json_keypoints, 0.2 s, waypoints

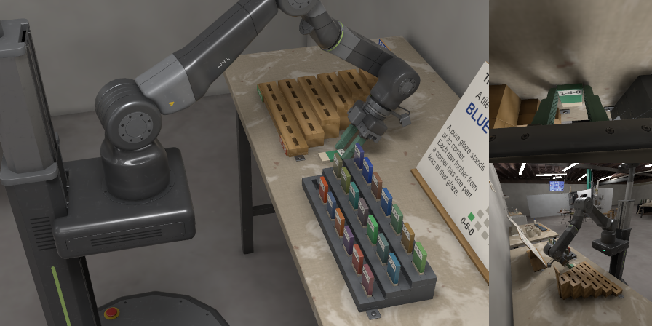R 574 73 837, -58 -2 -82, 4 -100 0, 36. Base. Camera 88 -1206 1802, 14 79 -59, 98 -20 -3
{"arm": {"points": [642.7, 75.3, 935.3, 572.6, 100.7, 837.1, 574.7, 44.4, 837.3]}, "base": [0.0, 0.0, 0.000]}

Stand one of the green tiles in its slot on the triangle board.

{"arm": {"points": [642.2, 75.5, 941.6, 572.6, 95.1, 843.2, 574.6, 50.0, 843.2]}, "base": [0.1, 0.3, 0.000]}
